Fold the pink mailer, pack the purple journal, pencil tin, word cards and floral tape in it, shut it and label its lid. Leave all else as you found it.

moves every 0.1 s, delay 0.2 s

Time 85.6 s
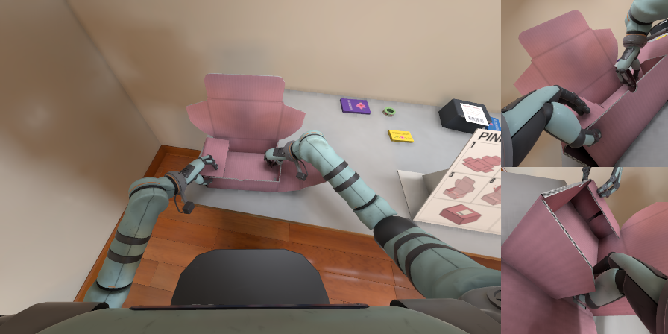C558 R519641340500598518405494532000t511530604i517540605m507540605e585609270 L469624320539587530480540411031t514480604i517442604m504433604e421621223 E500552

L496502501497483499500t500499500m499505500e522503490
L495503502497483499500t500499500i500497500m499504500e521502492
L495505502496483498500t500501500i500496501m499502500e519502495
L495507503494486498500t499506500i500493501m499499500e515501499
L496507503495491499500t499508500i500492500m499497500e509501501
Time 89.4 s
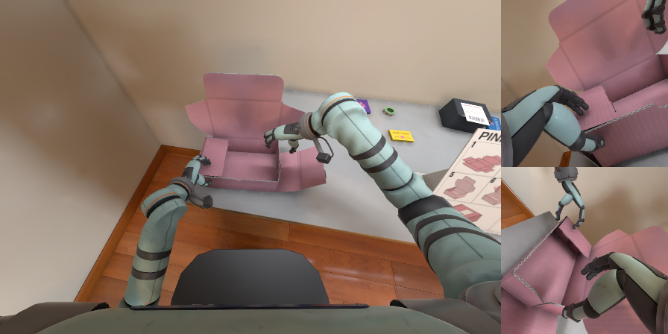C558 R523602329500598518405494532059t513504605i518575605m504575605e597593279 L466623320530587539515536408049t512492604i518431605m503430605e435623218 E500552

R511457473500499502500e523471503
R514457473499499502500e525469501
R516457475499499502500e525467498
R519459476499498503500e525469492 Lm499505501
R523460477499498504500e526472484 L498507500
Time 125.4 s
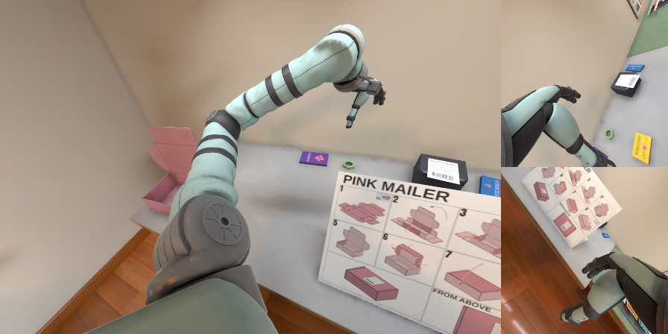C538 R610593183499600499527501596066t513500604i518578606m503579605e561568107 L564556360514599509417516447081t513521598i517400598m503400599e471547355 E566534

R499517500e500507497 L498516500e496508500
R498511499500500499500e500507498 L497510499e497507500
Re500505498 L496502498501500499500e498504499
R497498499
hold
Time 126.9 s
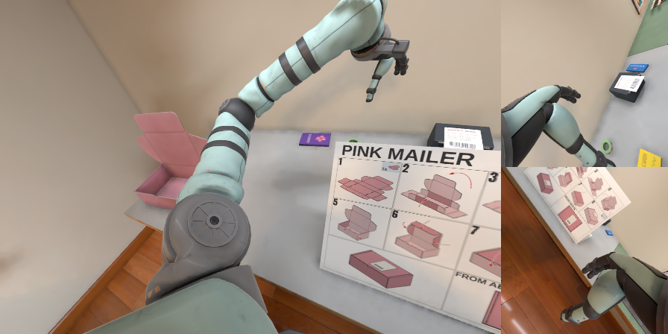C539 R602587180500600499527501596066t513500604i518578606m503579605e553556102 L577551364514599508417516447081t513521598i517400598m503400599e488547351 E566534

R499499499501500500500 L540513525500499500500
R499499500 L529520529500497501500
L513526532500496501500
L492528531500496501500
L473529527500495501500
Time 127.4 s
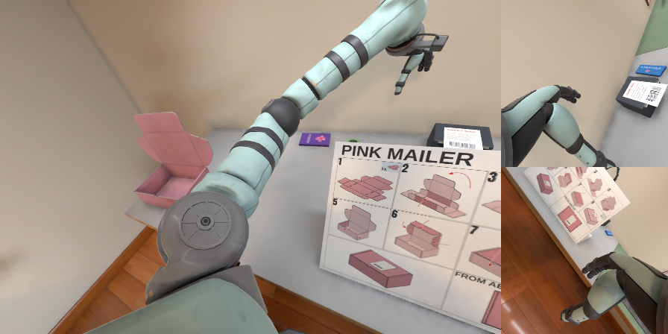C539 R602587180500600500527500596066t513500604i518578606m503579605e552557102 L597559378511599507418513444081t513521598i517400598m503400599e507549344 E566534

L462527522500494500500
L458525519499494501500
L456524517499493502500
L458524516499492501500
L460525519498490502500
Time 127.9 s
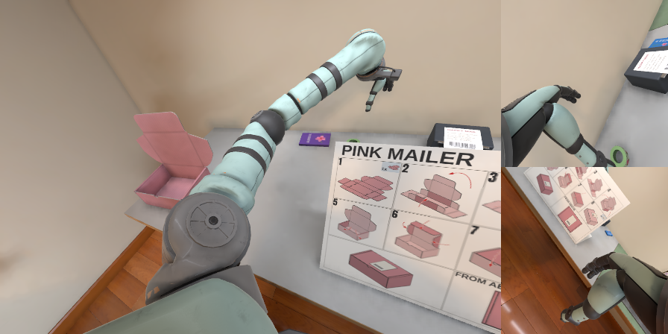C539 R602587180500600500527500596066t513500604i518578606m503579605e553557101 L581575391508599507424510436081t513521598i517400598m503400599e490556351 E566534

L464526522497488502500
L471528528497485502500
L476529533498483502500
L477529534498484502500
L474527533498485502500
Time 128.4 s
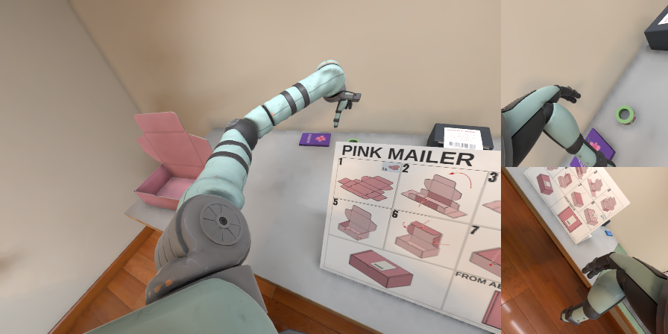C539 R602587180500600500527500596066t513500604i518578606m503579605e553557102 L562590404504600504441506419081t513521598i517400598m503400599e479560353 E566534

L468524531499486501500
L467520526500489501500
L478511514500494501500
L492502504
L499498500
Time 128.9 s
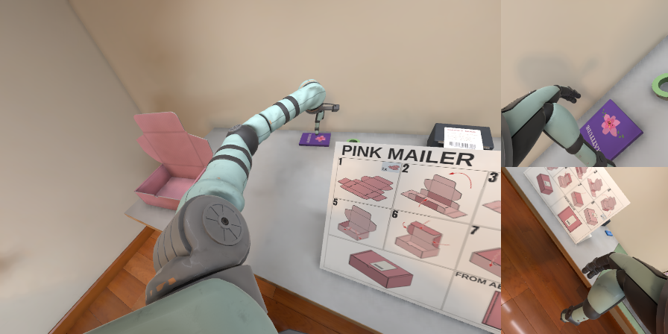C539 R602587180500600500527500596066t513500604i518578606m503579605e553557101 L546604420501600501463501407081t513521598i517400598m503400599e478563352 E566534

hold
hold
hold
hold
hold
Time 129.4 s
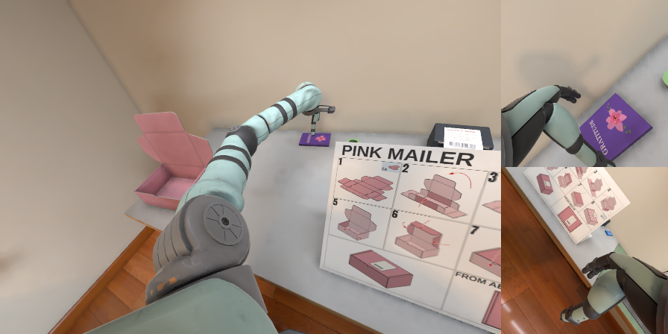C539 R602587180500600500527500596066t513500604i518578606m503579605e553557101 L546604421500600502463502407081t513521598i517400598m503400599e478563352 E566534

L500498499
hold
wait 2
L500512500
L500525502500502499500
L500529502
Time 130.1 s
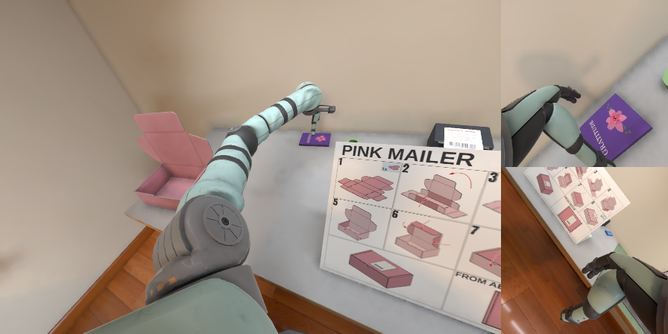C539 R602587180500600500527500596066t513500604i518578606m503579605e553557102 L546606421500600502463502407081t513521598i517400598m503400599e478564352 E566534

L500526502500501500500
L499520500
L499514499
L499507499
hold
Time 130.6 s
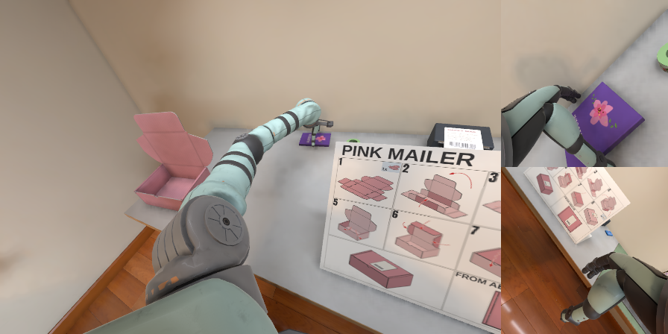C539 R602587180500600500527500596066t513500604i518578606m503579605e553557101 L546620422501600501461502408081t513521598i517400598m503400599e481570351 E566534

hold
Lt500498501i500504502m500503502
Lt500492504i500509505m500509505
Lt500488506i500512507m500512506
Lt500490505i500511505m500512504
Lm500511502
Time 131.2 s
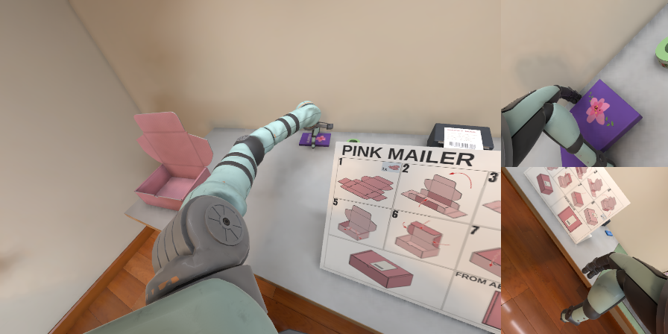C539 R602587180500600500527500596066t513500604i518578606m503579605e553557102 L547621422501600501461502408081t513515601i517407602m503406603e481570351 E566534

Lt500499500i500499499m500505501
Lt500497501i500499500m500498500
Lt500489503i500504501m500500501
Lt500482505i500510503m500503501
Lt501478504i500513503m500506501
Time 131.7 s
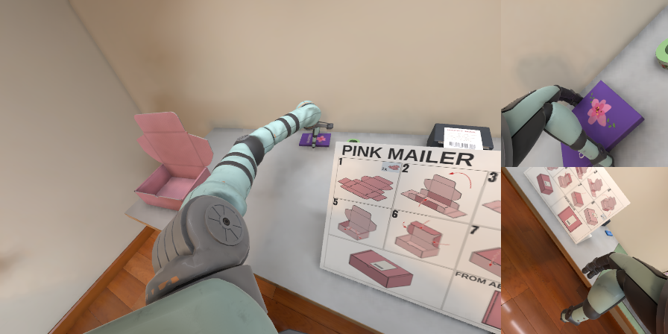C539 R602587180500600500527500596066t513500604i518578606m503579605e553557102 L547620422501600502461502408081t513513602i518409603m503410604e481570351 E566534

Lm500507501
hold
L499499500
L499493500
L499485499
L499476499
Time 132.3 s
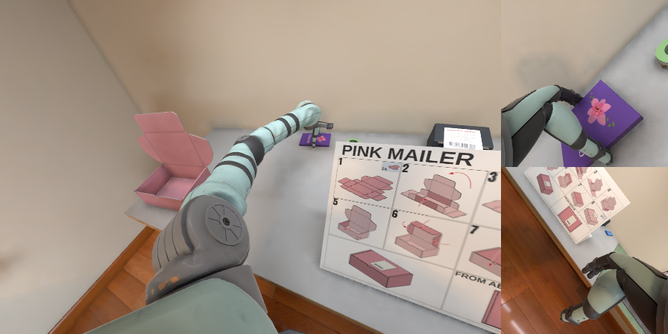C539 R602587180500600500527500596066t513500604i518578606m503579605e553557102 L547620422501600501461502408081t513509604i518410603m503410605e481570351 E566534

L499471499e499486502
L499469499
L499470499t500482504i499513504
L499481499
hold
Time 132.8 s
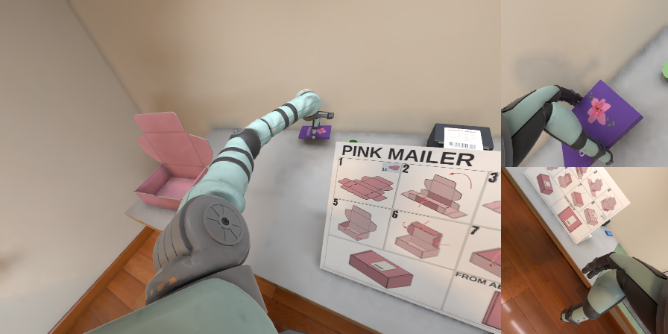C539 R602587180500600500527500596066t513500604i518578606m503579605e553557102 L547607422501600502461502408081t513509604i518410603m503410605e479563352 E566534

hold
hold
L490493501500508500500
L481489504500516500500
L477487504501519500500
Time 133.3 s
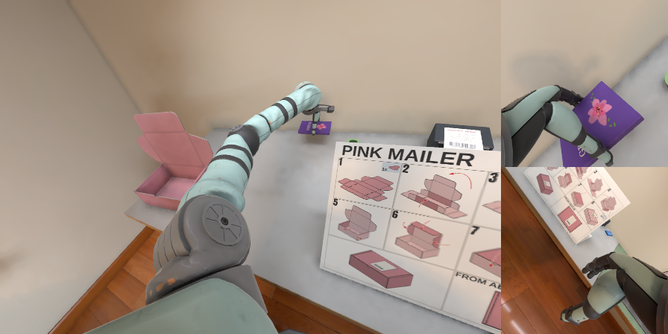C539 R602587180500600500527500596066t513500604i518578606m503579605e553557101 L546604422501600501459501409081t513510603i517410604m503410605e477562353 E566534

L477487503500519500500
L478488500500518500500t499481504i500513503m501507501
L479488497500518500500
L479487494500519500500
L478487491500519500500
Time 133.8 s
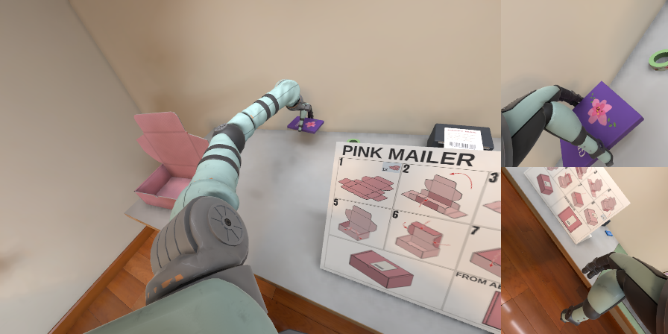C539 R602587180500600500527500596066t513500604i518578606m503579605e553557101 L535599424501600502430502428081t513510603i518410604m503410605e466559353 E566534

L477487486500518500500
L477487482499518500500
L476487477499519500500
L475487472499519500500
L473487465500517500500
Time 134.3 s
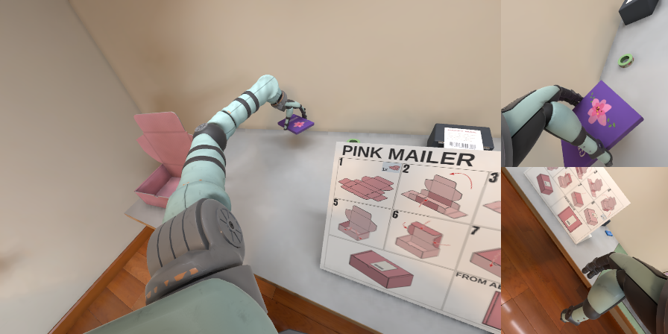C539 R602587180500600500527500596066t513500604i518578606m503579605e553557101 L523592417502600501410502457081t512510603i518410604m504410605e453555351 E566534

L472487460499516500500
L472487456499514501500
L472488456499511501500t501481504
L471489457499509500500
L470490458499506500500
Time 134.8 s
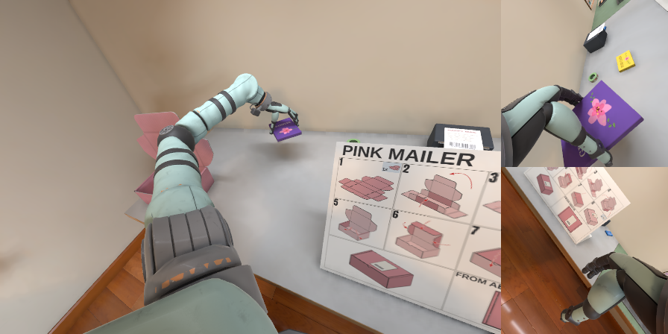C539 R603587180500600500527500596066t513500604i518578606m503579605e553557102 L509586397502600501401503486081t512510603i518410604m504410605e432553344 E566534

L468490459499503501500
L467491459
L466493460
L464493462498498501500
L462494464498495501500
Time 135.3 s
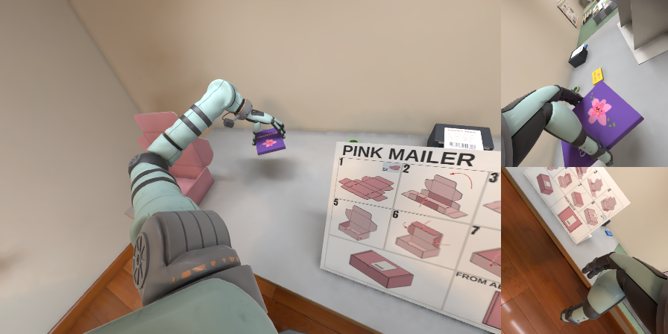C539 R603587180500600500527500596066t513500604i518578606m503579605e553557102 L493581375503600501400503494081t513510603i518410604m504410605e413561330 E566534

L460495467499493500500
L457497470499490500500
L455498474499488501500
L452499479499486501500
L451501484499484500500e483508451
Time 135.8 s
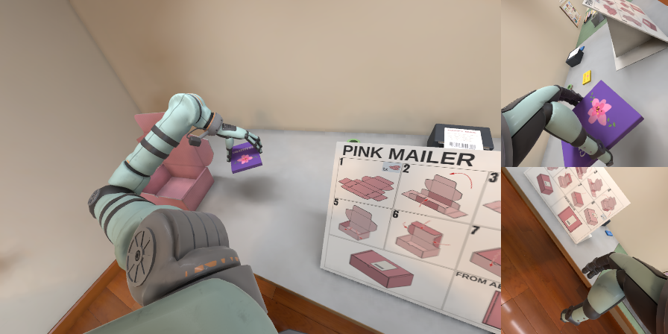C539 R603587180500600500527500596066t513500604i518578606m503579605e554557102 L471579357503600501402503482081t513510603i518410604m504410605e397565308 E566534

L450503489499482500500e488510453
L451504495499481501500
L453505501499481501500
L454507505499480500500t501482504i499513503
L457508509499480500500
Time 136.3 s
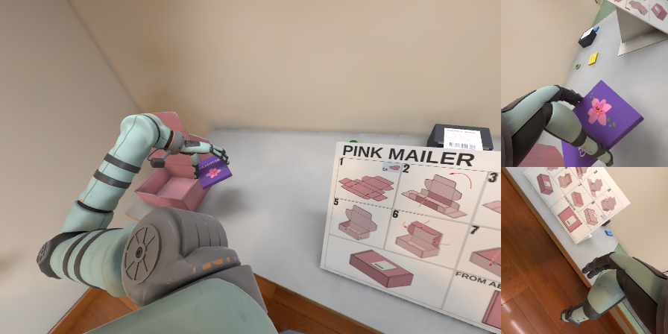C539 R603587180500600500527500596066t513500604i518578606m503579605e554557102 L443581352502600501414502449081t513510603i518410604m504410605e391569284 E566534

L459508512500481501500e501508486
L460509515500481501500e502509493
L462510517500481500500e502508496
L463511520500480500500e503509503
L464512522500480501500
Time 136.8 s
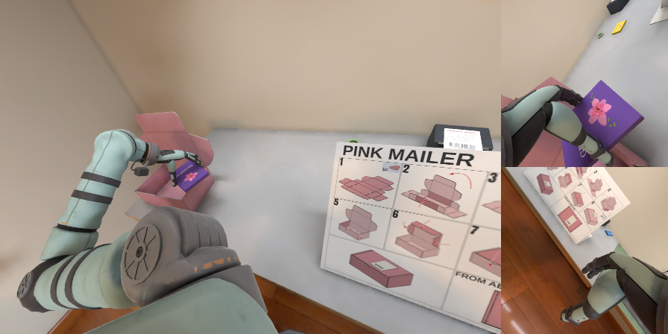C539 R603587180500600500527500596066t513500604i518578606m503579605e554557102 L424586358502600501434502425081t513511603i518411604m504411605e391573277 E566534

L465512524500481501500
L468511523500482500500
L480507514500488500500
hold
L499499501501499501500
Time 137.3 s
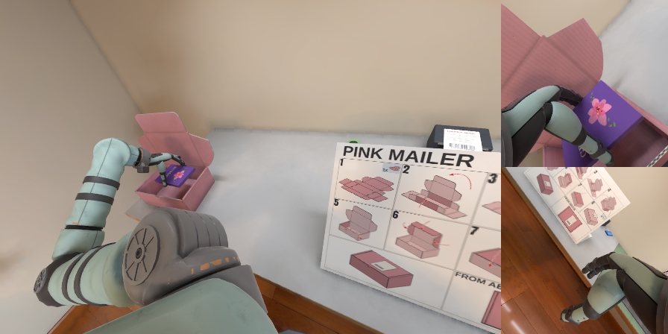C539 R603587180500600500527500596066t513500604i518578606m503579605e554557102 L406592370502600501463502407081t513511603i518411604m504411605e392576281 E566534

hold
hold
L499499499
hold
L499508500
L499524502e508521500
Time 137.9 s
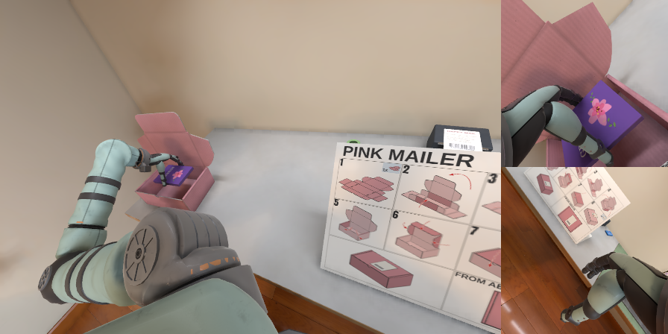C539 R603587180500600500527500596066t513500604i518578606m503579605e554557102 L405593370501600502464502407081t513511603i518411604m504411605e392576281 E566534

L499534503e511527500
L499537503e512526501
L499535502e512524499
L499532501e512522499
L499526501e510517499
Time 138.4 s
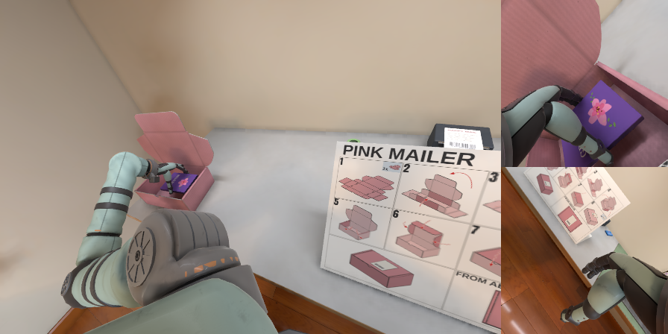C539 R603587180500600500527500596066t513500604i518578606m503579605e554557102 L405608372501600502464502407081t513511603i518411604m504411605e398588281 E566534

L500518500e508512499
L499510499t500491503i500506502m500503501
Lt499500500i500501500m500500501
Lt500501500i500499500m500499500
Lt500501499i500499499m500498499
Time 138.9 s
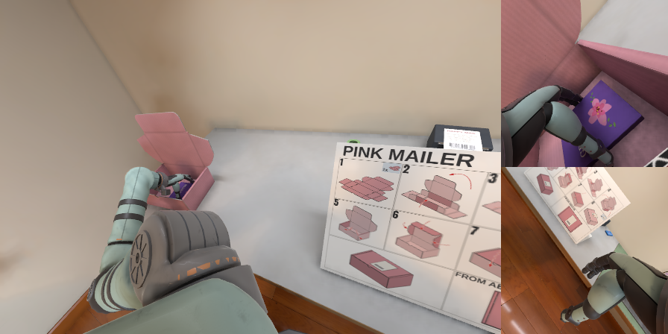C539 R603587180500600500527500596066t513500604i518578606m503579605e554557102 L405620372501600502464502407081t513511603i518410604m504410605e402595281 E566534

Lt500501499i500498498m500498498
Lt500502499i500498498m500497498
Lt500507496i500492495m500494496
Li500494497
Lt500503498i500497499m500496498
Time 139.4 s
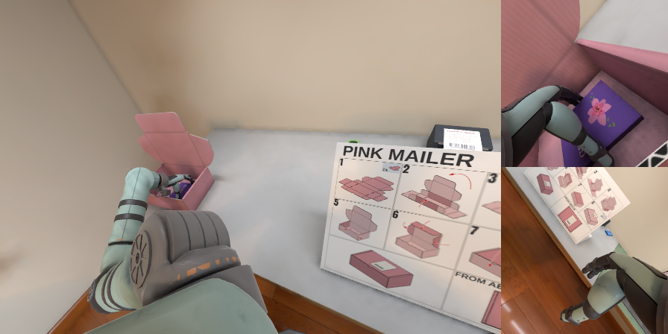C539 R603587180500600500527500596066t513500604i518578606m503579605e554557102 L405620372501600502464502407081t513515601i518407602m504407603e402595281 E566534

hold
Li500501501
hold
hold
Lt500499500
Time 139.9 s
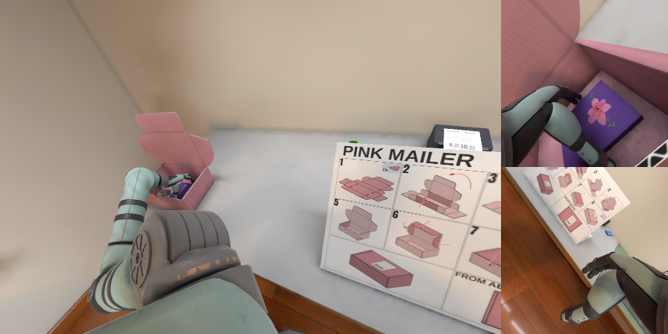C539 R603587180500600500527500596066t513500604i518578606m503579605e554557102 L405620372501600502464502407081t513519599i518403600m504403601e402595281 E566534

hold
hold
hold
L499499500
L499500501
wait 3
L500486499
L499472499
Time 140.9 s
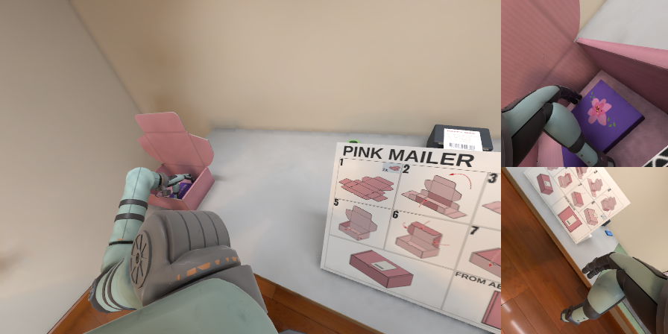C539 R603587180500600500527500596066t513500604i518578606m503579605e554557102 L405620372501600502464502407081t513517599i518403600m504403601e402595281 E566534

L499462499
L498457498t500499501i500504502m500503502e486474502
L498454497500499500500t500493504i500509505m500508504e487473501
L498453496500497500500t500490505i500512505m500512504e487470500
L497453493500493499500t500490504i500513503m500512502
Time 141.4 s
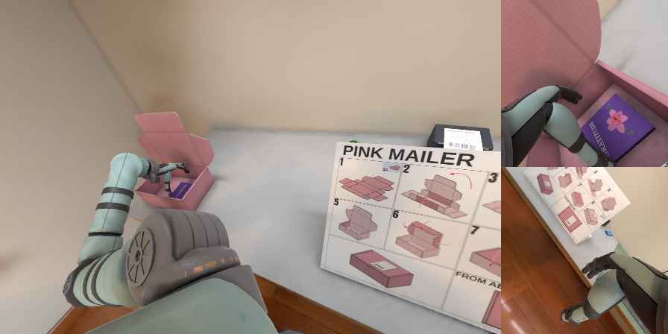C539 R603587180500600500527500596066t513500604i518578606m503579605e554557102 L404600371500600502465502406081t513516600i518406602m504405603e395582282 E566534

L496454492500489499500t500489502m500511501e490470495
L496453492500487500500t500492501i500503500m500506501e495481503
L496453494500486500500t500502500i500498500m500501501e498488510
L496454497500484500500t500495502i500506501m500504500e498485513
L497453499500483500500t500497500i500502500m500501499e498481516
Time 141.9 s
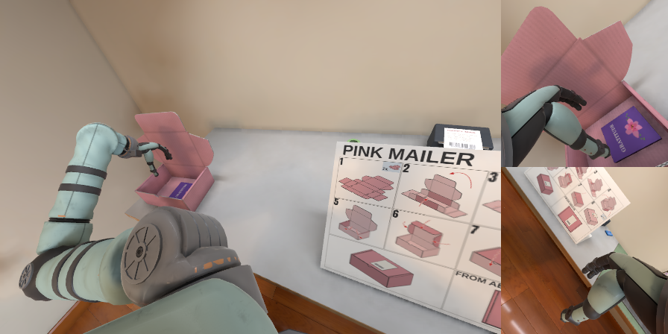C539 R603587180500600500527500596066t513500604i518578606m503579605e554557102 L403574368500600502485502401072t513503605i518418606m504419606e390568283 E566534

L497453500500483500500t500487501i500506501m500503500e499477519
L497453502500484500500t500483500i500507501m500504500e501476522
L496453503500485500500t500482499i500510500m500505500e502473522
L496454503500486500500t500508499i500496499m500498500e504471522
L496453501500487500500e504467516
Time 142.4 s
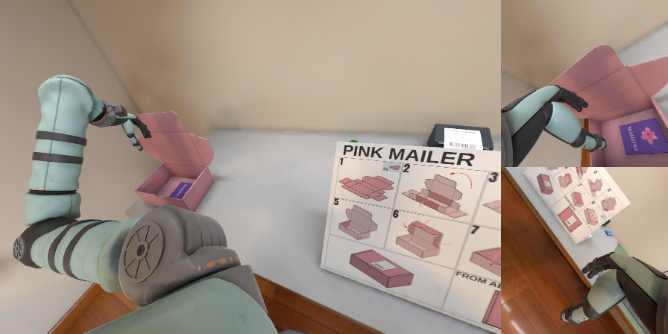C539 R603587180500600500527500596066t513500604i518578606m503579605e554557102 L401549368500600502516502401049t513487606i518428607m504424605e390555293 E566534

L496457499500490500500e505468513
L497473499500494500500e504482508
L499491499
hold
hold
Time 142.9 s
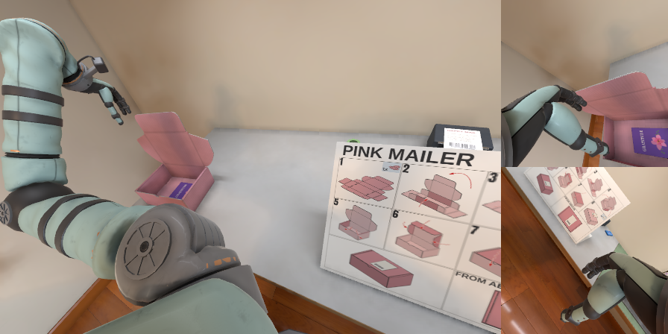C539 R603587180500600500527500596066t513500604i518578606m503579605e554557102 L400532369500600501531501405068t513501605i518421606m504420605e392543299 E566534

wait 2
E494500
E478500
E453500
E424500
E395500
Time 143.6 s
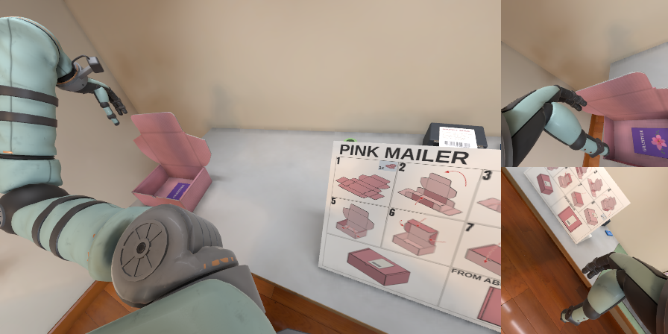C540 R605587185500600500522500598066t513500604i518578606m503579605e560557105 L393532363499600501535502407068t513501605i518421606m504420605e388542293 E563534

E371500
E352500
E340500
E333500
E334500
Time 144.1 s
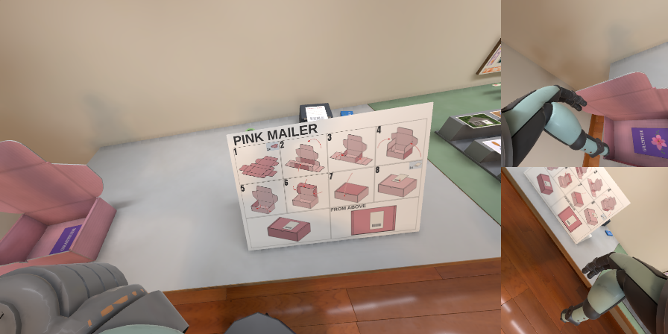C547 R609584256500600500460500591066t513500604i518578606m503579605e621554165 L332529273499600501584502446068t513501605i518421606m504420605e371540214 E527534

E342500
E357500
E377500
E403500
E433500
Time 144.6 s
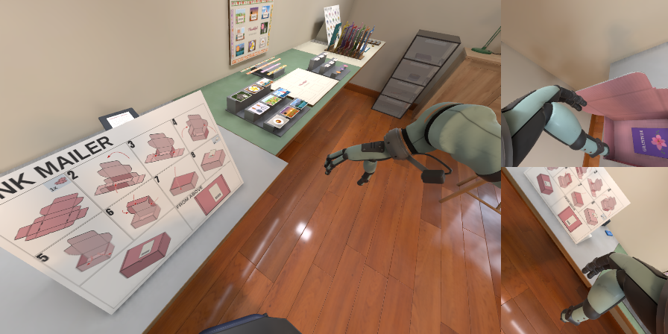C547 R550584328500600500405500531066t513500604i518578606m503579605e626554275 L353529133498600500596502526068t513501605i518421606m504420605e422540122 E477534

E463500
hold
hold
hold
hold
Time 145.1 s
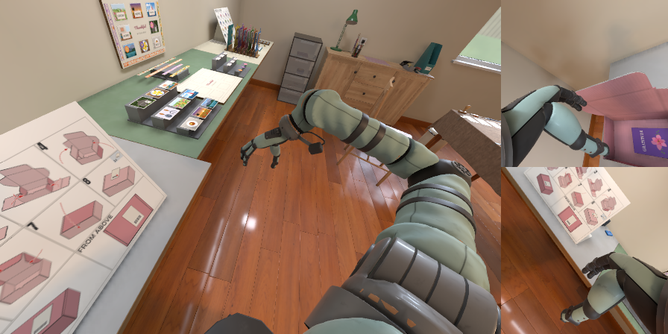C545 R519585338500600500400500502066t513500604i518578606m503579605e606555309 L386530095499600499585502553068t513501605i518421606m504420605e455541104 E460534

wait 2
B501499500
B505495498
B511488494
B518480491
B525472488
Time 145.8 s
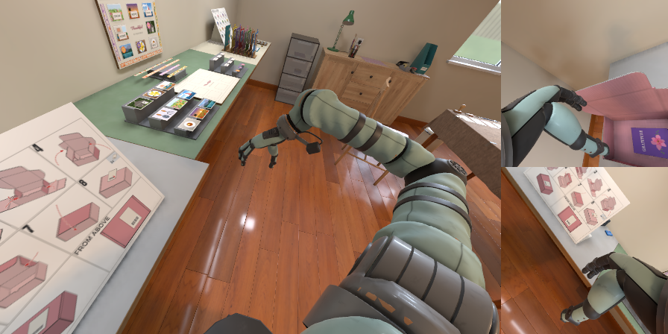C544 R518584338500600501400500502066t513500604i518578606m503579605e607555312 L386531094499600500585501553068t513501605i518421606m504420605e456541107 E460534

B531466485
L501497504499500500500 B536461482
B540457480
B542453479
B544451478
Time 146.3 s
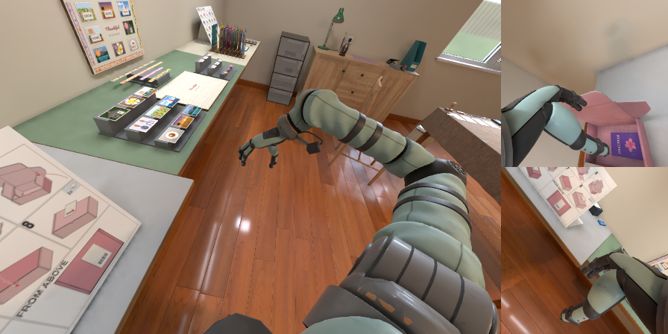C545 R518585338500600500400500502066t513500604i518578606m503579605e607555313 L386530094499600499585502553068t513501605i518421606m504420605e455541108 E460534

B544451478
B544452478
B542453479
B539456481
L501499497 B535461483
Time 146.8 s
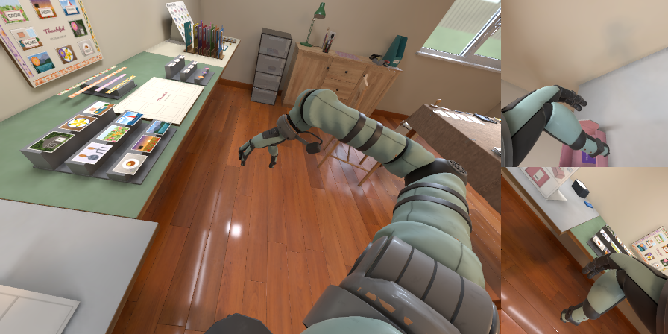C545 R518585338500600500400500502066t513500604i518578606m503579605e607555312 L386530094499600499585502553068t513501605i518421606m504420605e455541107 E460534

B531467485
B525473487
B518480491
B511487495
B505495498
